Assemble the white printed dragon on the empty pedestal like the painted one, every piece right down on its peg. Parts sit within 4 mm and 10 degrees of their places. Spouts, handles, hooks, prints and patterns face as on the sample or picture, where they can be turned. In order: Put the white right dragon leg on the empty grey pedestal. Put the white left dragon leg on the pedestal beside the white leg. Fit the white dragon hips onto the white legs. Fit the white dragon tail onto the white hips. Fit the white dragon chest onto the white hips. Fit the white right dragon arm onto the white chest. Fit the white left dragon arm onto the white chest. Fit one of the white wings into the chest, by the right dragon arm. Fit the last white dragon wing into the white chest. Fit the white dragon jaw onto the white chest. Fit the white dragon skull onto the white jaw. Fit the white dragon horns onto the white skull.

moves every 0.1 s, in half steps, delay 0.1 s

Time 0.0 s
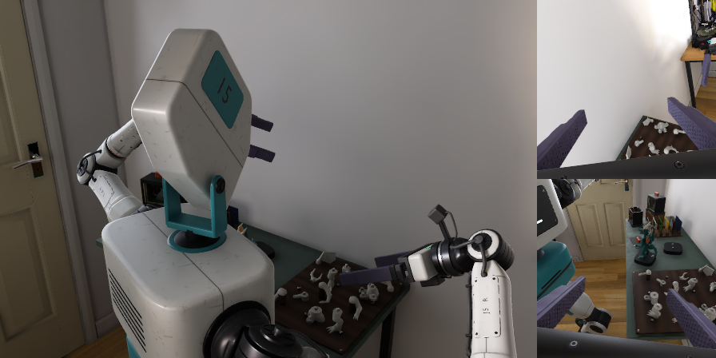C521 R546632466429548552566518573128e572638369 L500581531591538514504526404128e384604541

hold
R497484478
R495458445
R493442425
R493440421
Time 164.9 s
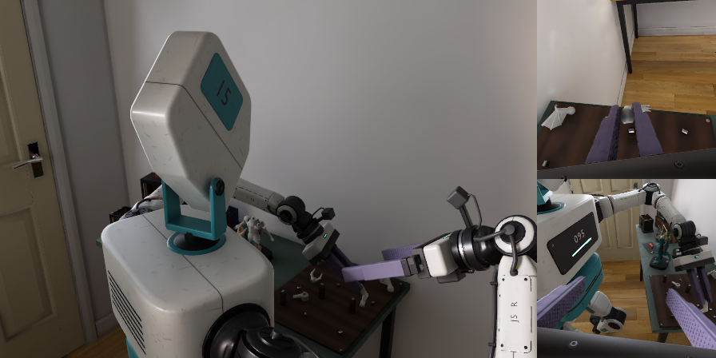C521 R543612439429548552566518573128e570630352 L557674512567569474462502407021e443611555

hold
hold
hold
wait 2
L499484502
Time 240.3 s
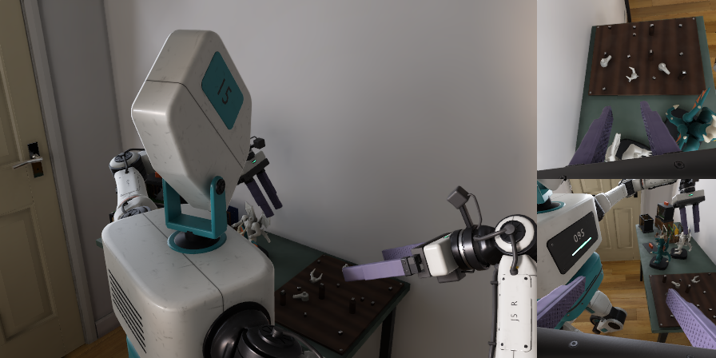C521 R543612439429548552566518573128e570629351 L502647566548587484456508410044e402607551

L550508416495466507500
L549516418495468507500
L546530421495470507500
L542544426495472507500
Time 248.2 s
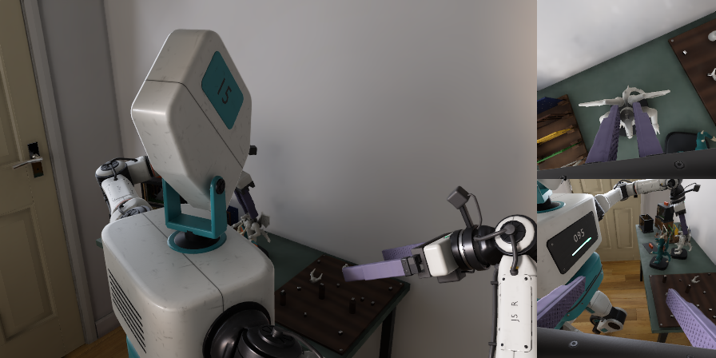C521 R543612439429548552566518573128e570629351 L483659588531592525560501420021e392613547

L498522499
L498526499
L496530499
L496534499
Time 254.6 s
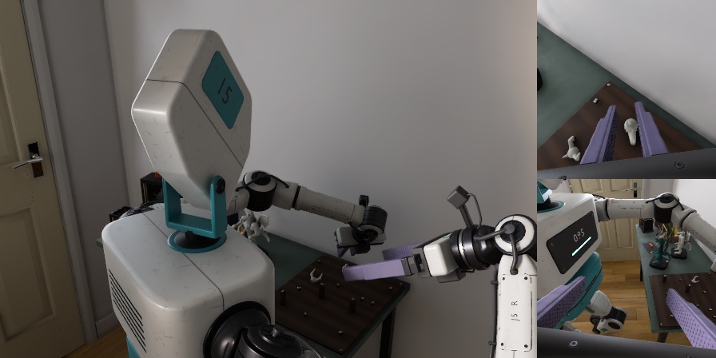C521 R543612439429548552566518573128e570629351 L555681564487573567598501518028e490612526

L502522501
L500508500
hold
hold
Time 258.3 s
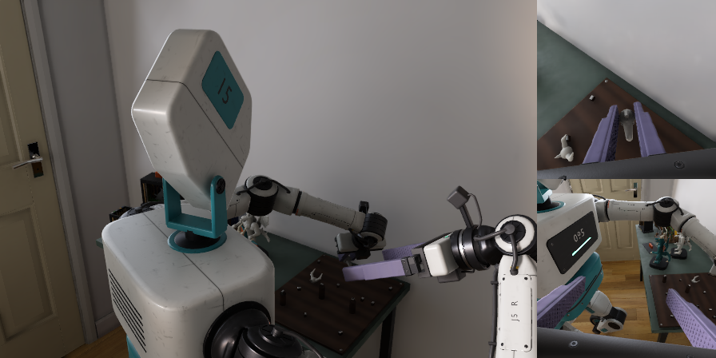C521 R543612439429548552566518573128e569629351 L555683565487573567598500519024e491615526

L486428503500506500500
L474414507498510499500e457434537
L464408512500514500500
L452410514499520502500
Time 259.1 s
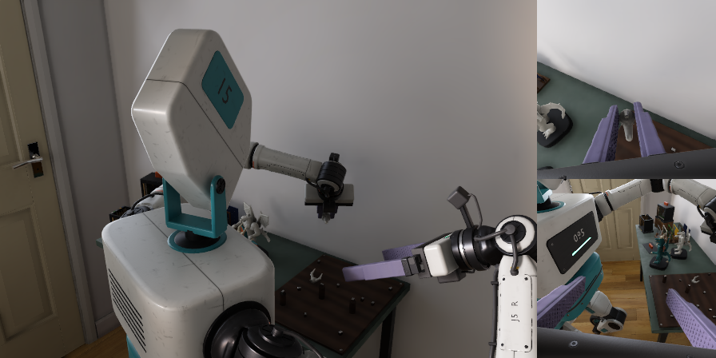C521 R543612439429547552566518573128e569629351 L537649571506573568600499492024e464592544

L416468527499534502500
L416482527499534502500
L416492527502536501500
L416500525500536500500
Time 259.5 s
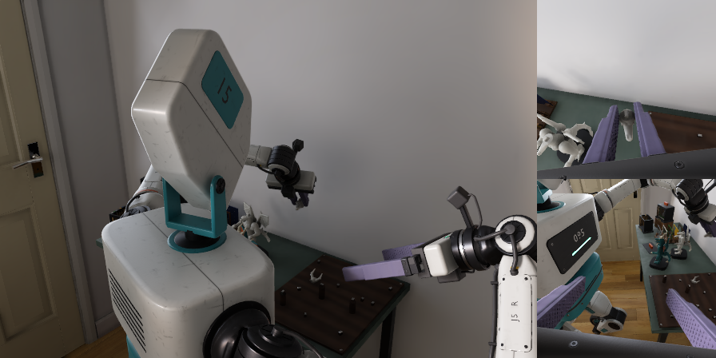C521 R543612439429547552566518573128e569629351 L518643577524573564594500465024e433592552

L416502525500534500500
L416502527499534502500
L416504527499536502500
L414510526500536500500
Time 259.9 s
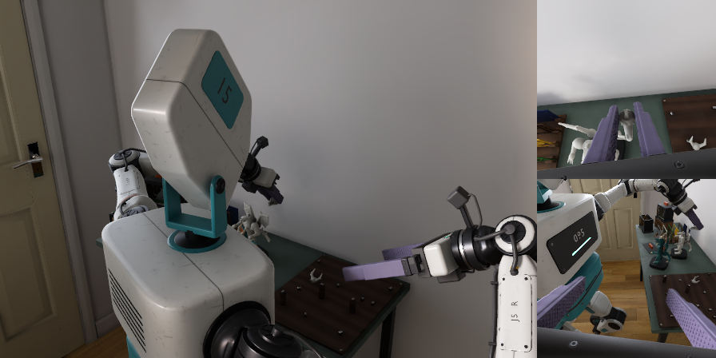C521 R543612439429547552566518573128e569629351 L500643582541572555580500441024e402605551

L416520525502534501500
L432534522502528501500e431572445
L453542517500520500500
L476538508499510502500
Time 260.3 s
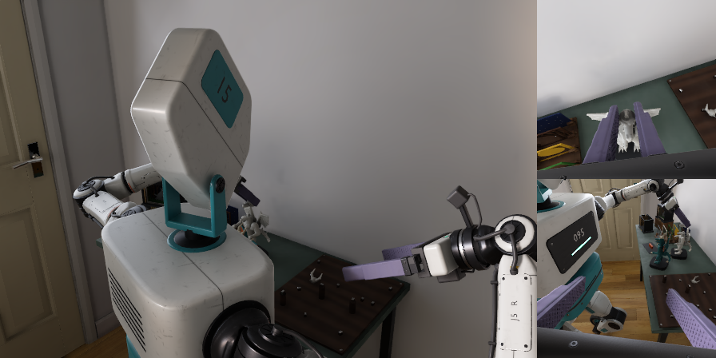C521 R543612439429548552566518573128e569629351 L484648587554572544564499423024e380623539

L490530503
L500518500
L500508500
hold
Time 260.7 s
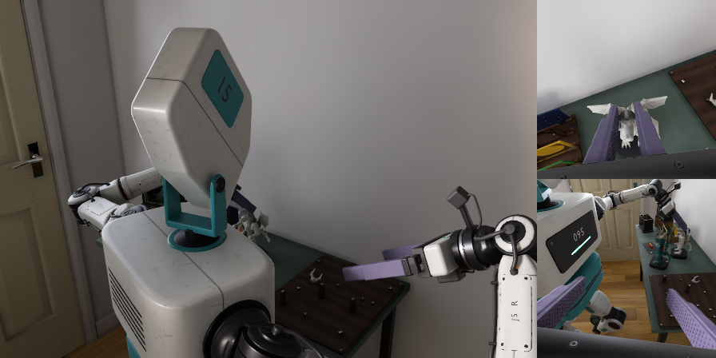C521 R543612439429548552566518573128e569629351 L482654588554572543562500422024e377626535

hold
hold
L500500500501502498500
L503502499
L503504499503502499500
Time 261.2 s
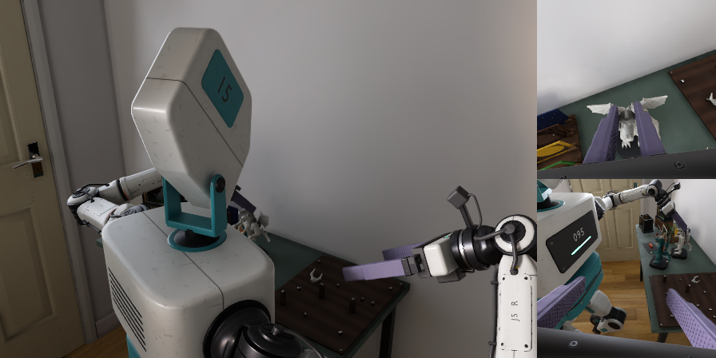C521 R543612439429548552566518573128e569629351 L481654588555572543562500421024e377627535

L501506498
L500510500
L502510501497500501500
L502512501
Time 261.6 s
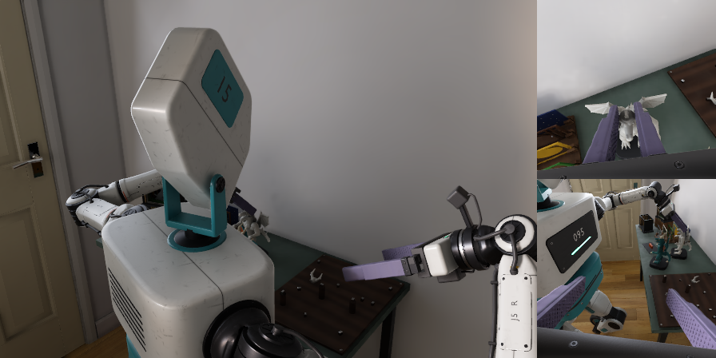C521 R543612439429548552566518573128e569629351 L482655588555571543561500421024e376627534

L500514500
L500514500
L500512500
L500518500499502502500
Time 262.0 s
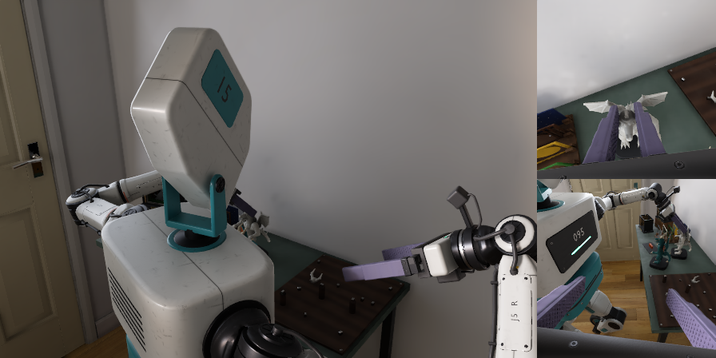C521 R543612439429548552566518573128e569629351 L482657588555571543561500421024e376627535

L500522500
L499526502
L497532501
L501504503500500500500
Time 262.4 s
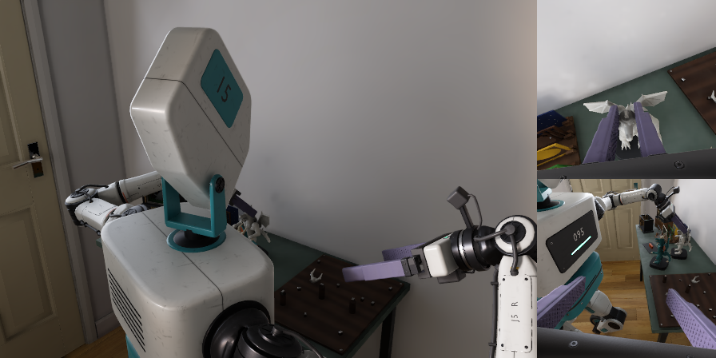C521 R543612439429548552566518573128e569629351 L482657588556571543560501420024e376627534

L500504500497500503500
hold
hold
hold
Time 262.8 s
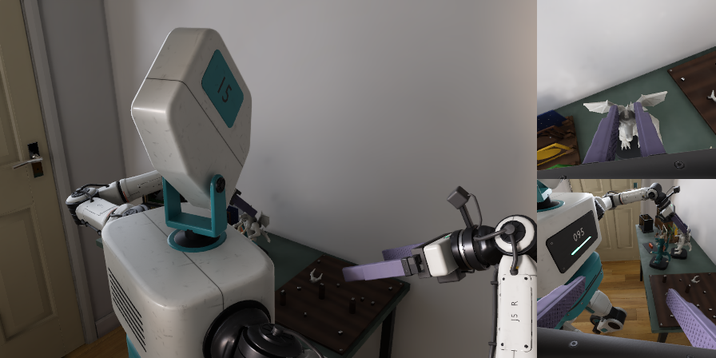C521 R543612439429548552566518573128e569629351 L482657588556571543560501420024e376627535

hold
L500500500500500500500
hold
hold
hold
L500500500500500500540
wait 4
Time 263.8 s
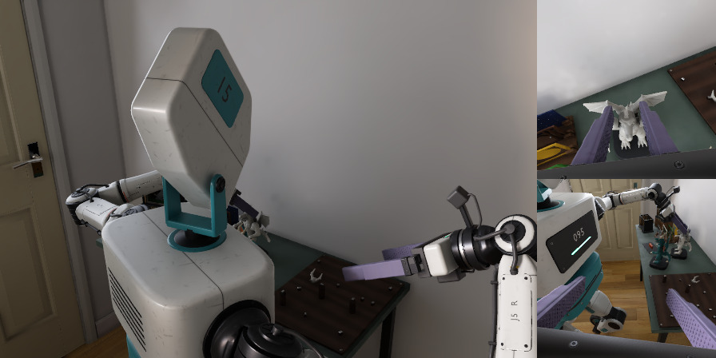C521 R543612439429548552566518573128e569629351 L482657588556571543560501420052e376627534

hold
hold
L500492500497500501500
L498478499
L509464493497498503500
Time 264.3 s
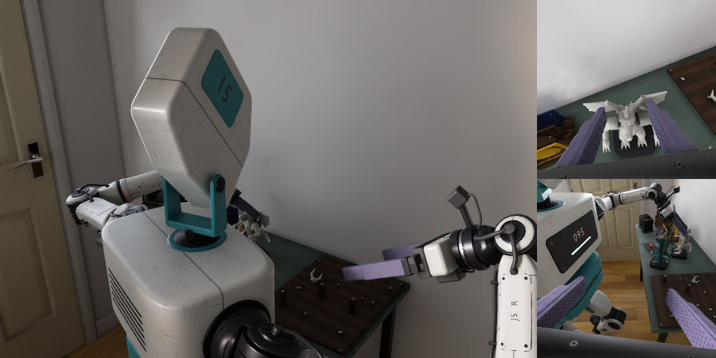C521 R543612439429548552566518573128e569629351 L482656588555572542560501420064e376626535

L526452482494498506500
L549456465489500513500
L570468449487500519500
L581484440484498520500
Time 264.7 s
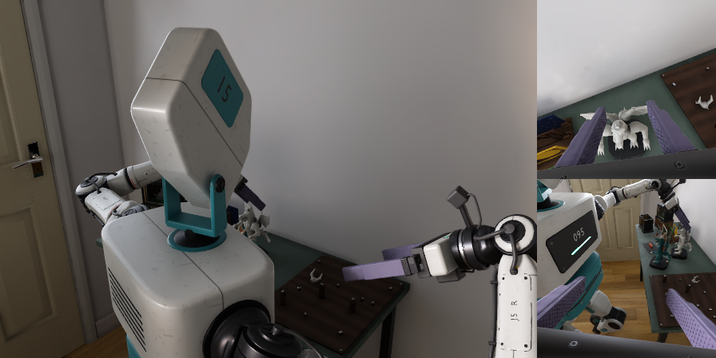C521 R543612439429548552566518573128e569629351 L488647584551577539561500421064e384619542

L583494437482500521500
L583502437482500521500e612420532
L585510437484500522500e618424520
L581524440484500520500e620442510
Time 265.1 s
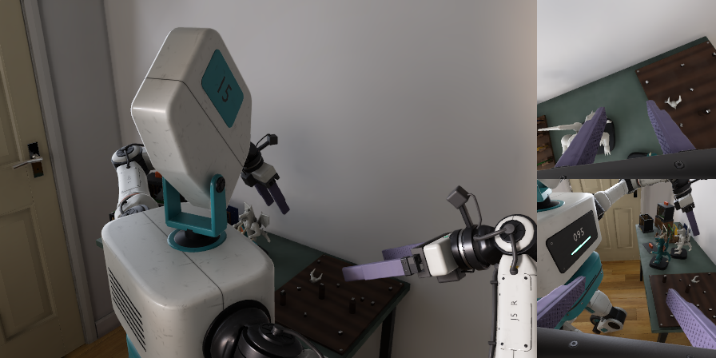C521 R543612439429548552566518573128e569629351 L506645570537588528561500421064e407600552

L576544443483500517500e609466504
L567562450486500516500
L558578457489500513500
L547590466490500509500
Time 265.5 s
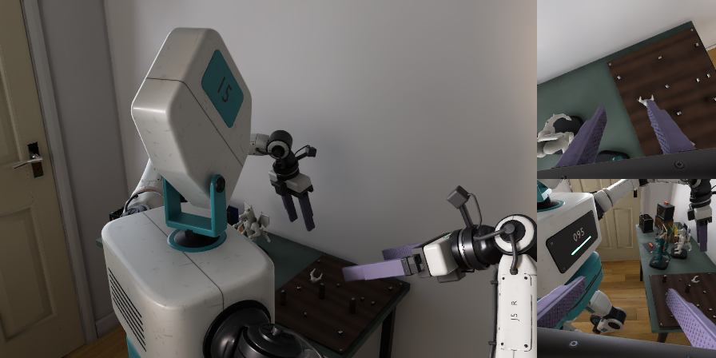C521 R543612439429548552566518573128e569629351 L522654557522596518562500422064e433591553

L535596474494500506500
L523592485496500505500
L514582492
L505560498e512520502
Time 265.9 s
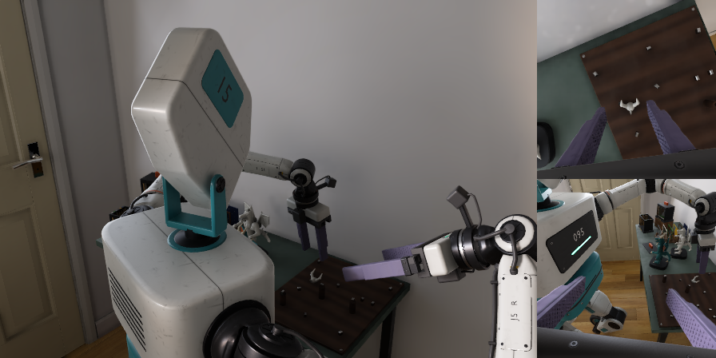C521 R543612439429548552566518573128e569629351 L531675551515598512562500422064e446597552

L501540498e504510501
L500520500
hold
L498500499498500499500
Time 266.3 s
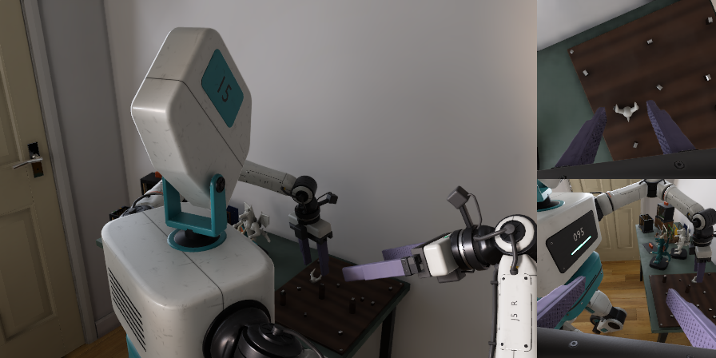C521 R543612439429548552566518573128e569629351 L531685551516598512562500422064e448601553

hold
L500500500
L502506501502502501500
L502514501
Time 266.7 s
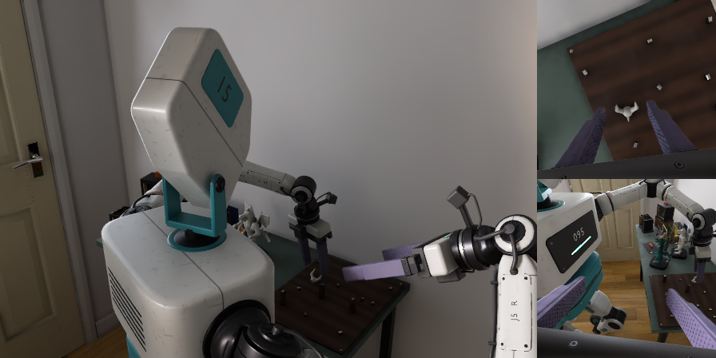C521 R543612439429548552566518573128e569629351 L531685550516598511562499422064e448601553

L502522501
L500526500
L500526500
L500520500
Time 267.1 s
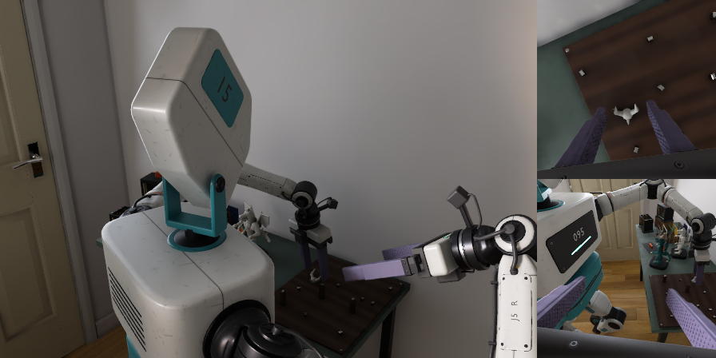C521 R543612439429548552566518573128e569629351 L531689551516598512561500421064e449603553

L500510500501500498500
hold
L499500502
hold
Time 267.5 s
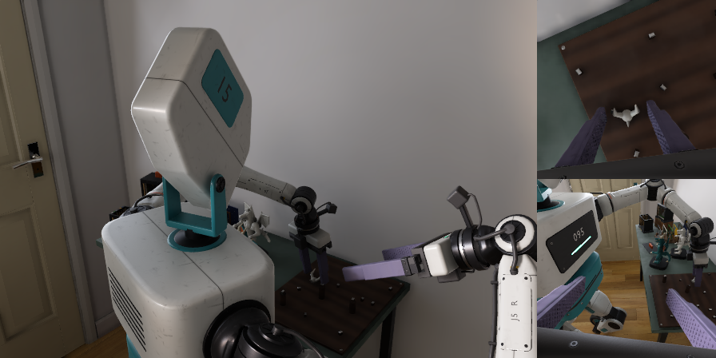C521 R543612439429548552566518573128e569629351 L531692550517598512561500421064e449604553

L500500500500500500460
L500500500500500500460
L500500500500500500460
L500500500500500500460
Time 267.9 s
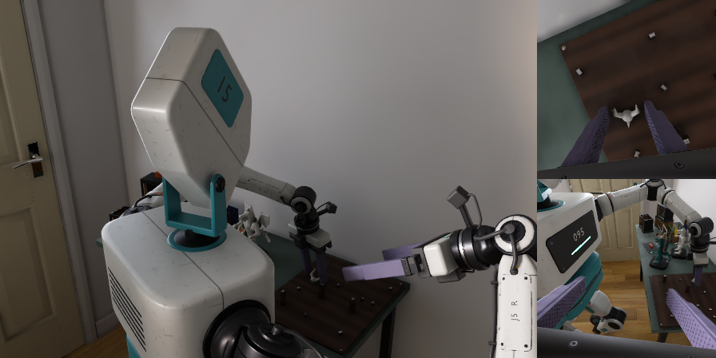C521 R543612439429548552566518573128e569629351 L531692551517598512561500421056e449604553

L500500500500500500460
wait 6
L500496500
L500488500
L500478500
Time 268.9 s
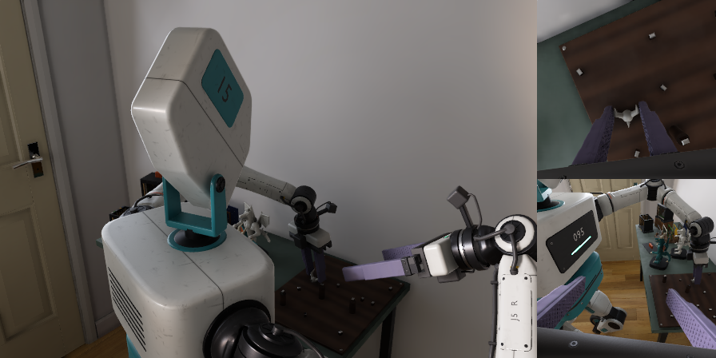C521 R543612439429548552566518573128e569629351 L531691551517598512561500421040e449604553

L500472500
L500472500
L501478498
L501486498
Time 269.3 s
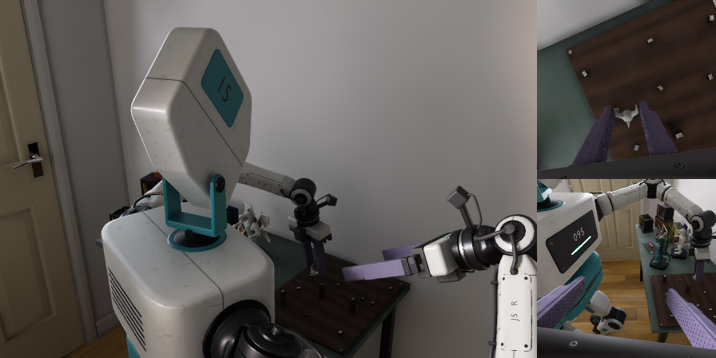C521 R543612439429548552566518573128e569629351 L531686551517598512561500421040e448602553

hold
hold
L499498502
L499486502
L500468500
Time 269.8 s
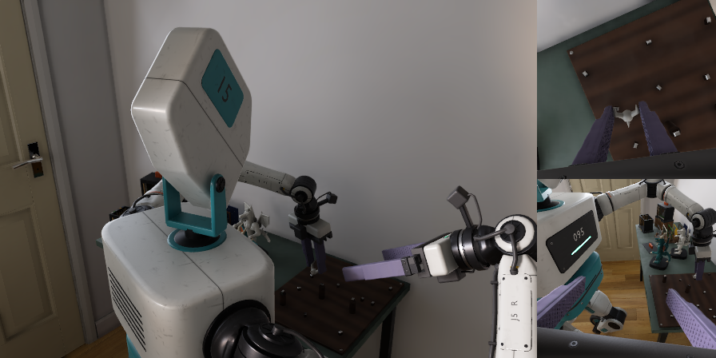C521 R543612439429548552566518573128e569629351 L531684551516598512561500421040e448601553

L497444501
L492424505e488462493
L485408512e479462494
L476400519e470466495
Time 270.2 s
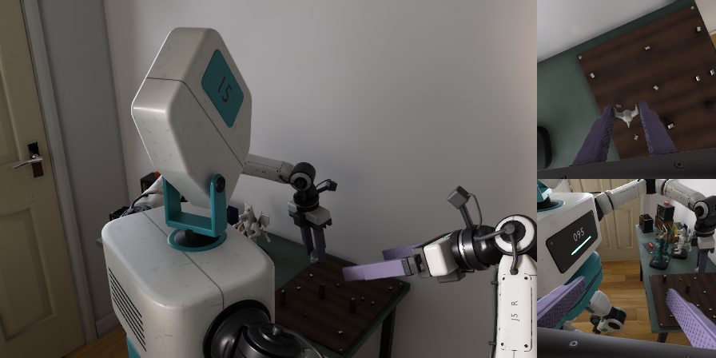C521 R543612439429548552566518573128e569629351 L531673551517598512561499421040e445596552

L465402526
L457406531502502501500
L448416538
L436428547
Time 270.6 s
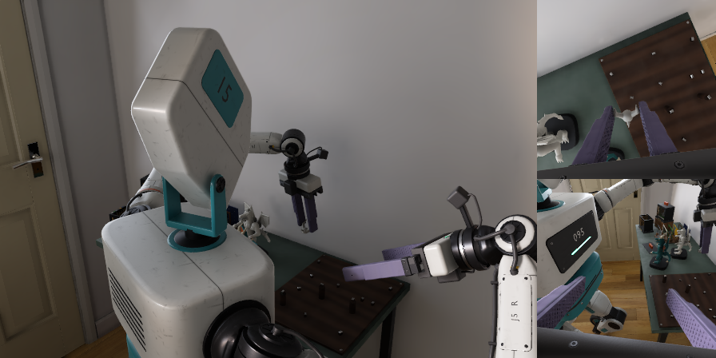C521 R543612439429548552566518573128e569629351 L523651557517598513561500421040e437590552

L426448556
L419468560502502501500
L415486563
L413498564502502501500e433522497
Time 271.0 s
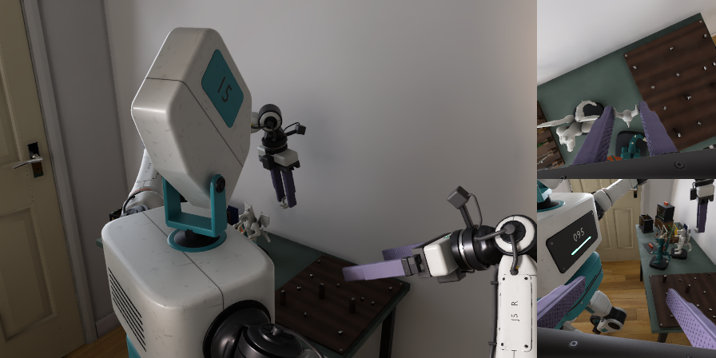C521 R543612439429548552566518573128e569629351 L510639567517598513560500420040e423591552

L413510564
L417518563
L432530552502500501500
L451538535
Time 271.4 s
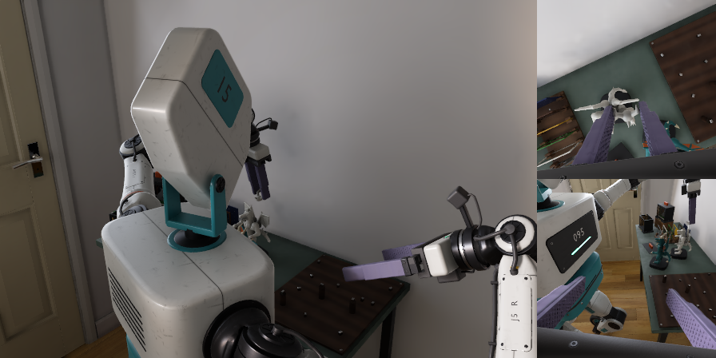C521 R543612439429548552566518573128e569629351 L489640583518597513559500419040e409597552

L476536519
L494528506
L500516500
L501506498
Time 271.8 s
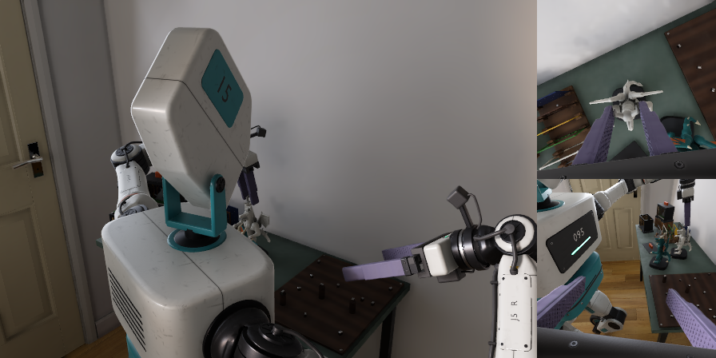C521 R543612439429548552566518573128e569629351 L482647588518597514559501419040e403602551

hold
hold
L502500501
hold
hold
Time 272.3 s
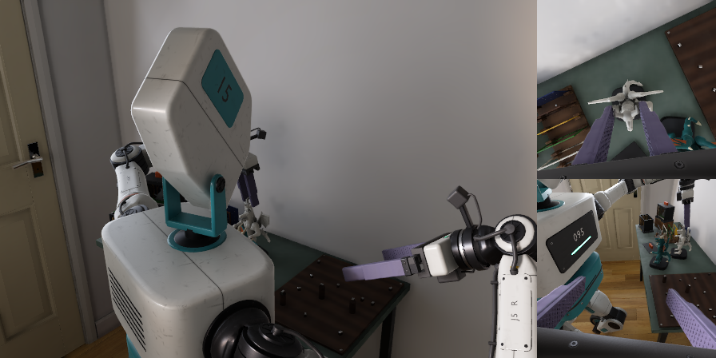C521 R543612439429548552566518573128e569629351 L482648588518597514559501419040e403603551

L500502500500502500500
L500506500
L500508500
L500510500
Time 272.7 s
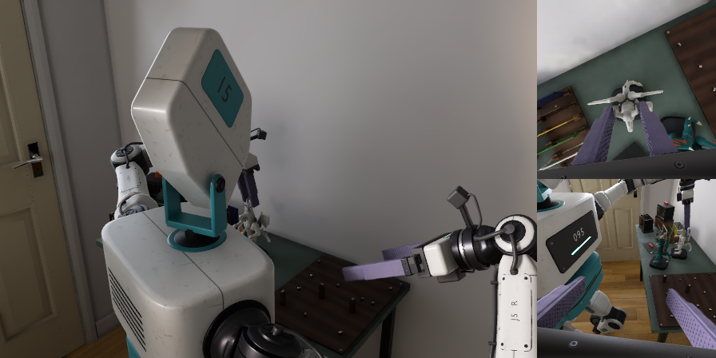C521 R543612439429548552566518573128e569629351 L482649588518597514558501419040e403603551

L498510499498498499500
L498510499497498501500
L500512500497498501500
L500512500
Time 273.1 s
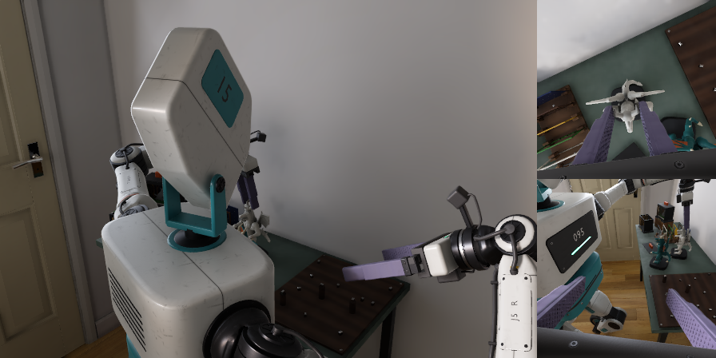C521 R543612439429548552566518573128e569629351 L482651588518598513559500419040e403603551

L500512500
L500514500
L500520500
L499524502
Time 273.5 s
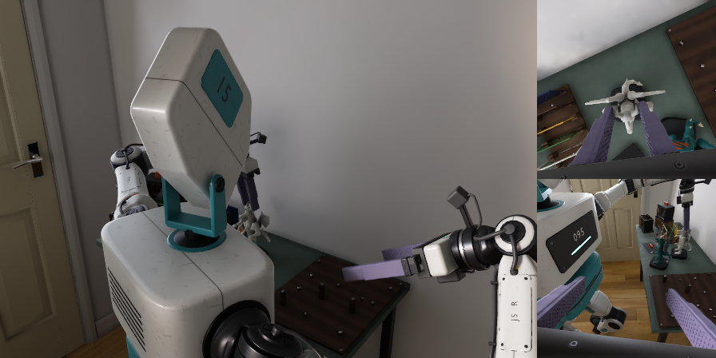C521 R543612439429548552566518573128e569629351 L482652588518598513559500420040e403604551

L497502501
hold
hold
hold
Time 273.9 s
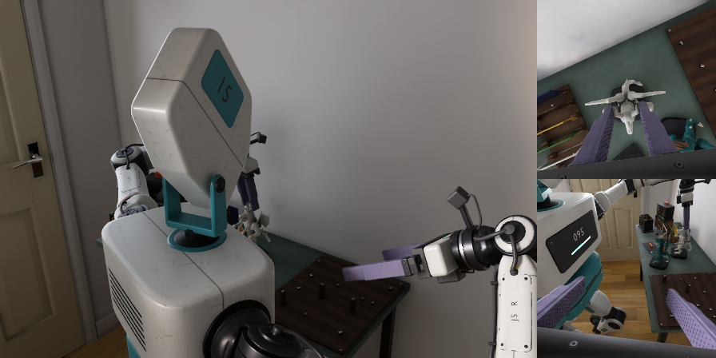C521 R543612439429548552566518573128e569629351 L482652588518598513560500420040e403604551

L500502500
hold
L500502500500500500520
hold
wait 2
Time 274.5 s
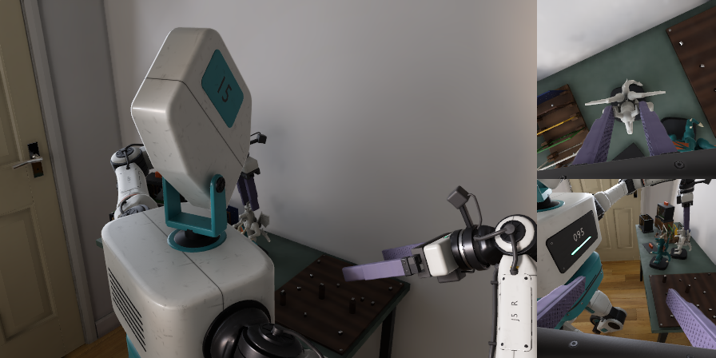C521 R543612439429548552566518573128e569629351 L482652588518598513559500420049e403604551

hold
hold
L500494500
L500482500
L500466500
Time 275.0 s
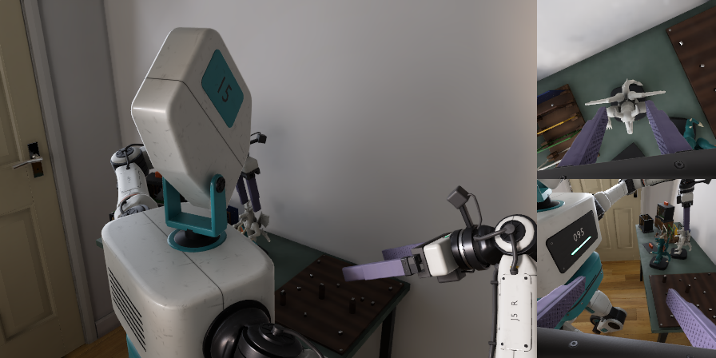C521 R543612439429548552566518573128e569629351 L482651588518598513560500420060e403604551

L501450498
L497438490
L488436474
L480446456
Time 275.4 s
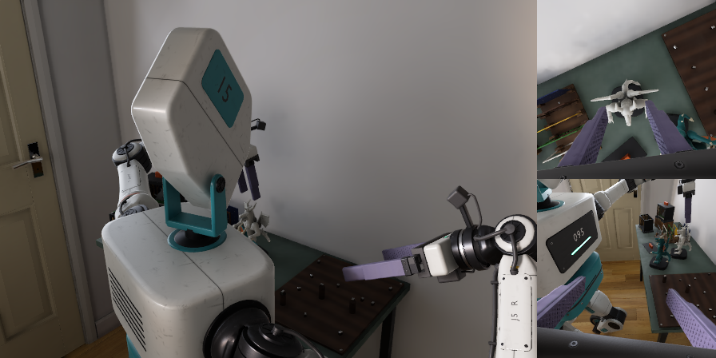C521 R543612439429548552566518573128e569629351 L481640586518598513560500420060e405601551

L471462438499500502500
L469476438
L476488449
L484498467
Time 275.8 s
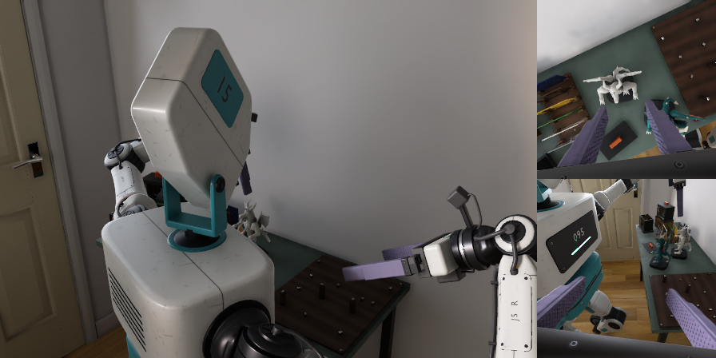C521 R543612439429548552566518573128e569629351 L476632576517598513559501420060e400602550

L495500485
hold
hold
hold
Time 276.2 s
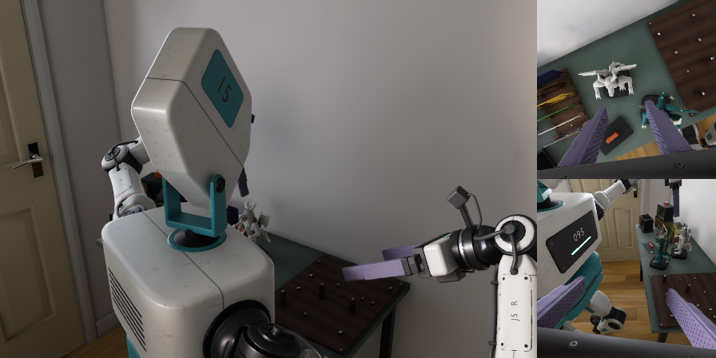C521 R543612439429548552566518573128e569629351 L474632571517598513559500420060e398603549

hold
hold
hold
hold
